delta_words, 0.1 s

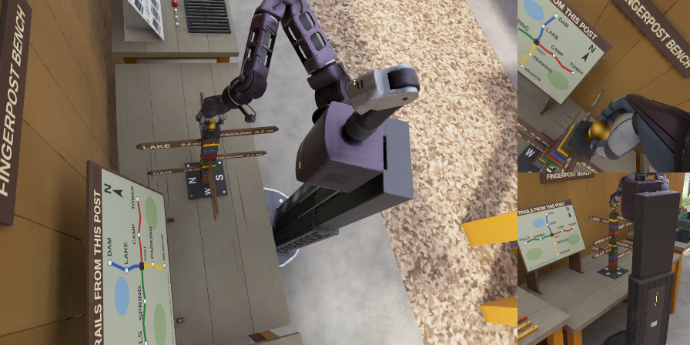R 15 790 464, 1 100 -1, -99 1 -15, 27, tips 12 20 104, 20 60 105, 5 60 105, -8 34 55, -18 33 50. Base. Camera 1303, 19 91 36, 98 -20 0

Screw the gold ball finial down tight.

R left 1 near 1 cw 29 close 18t506541478i497476491m499478490r500500498l501500499 B500500500
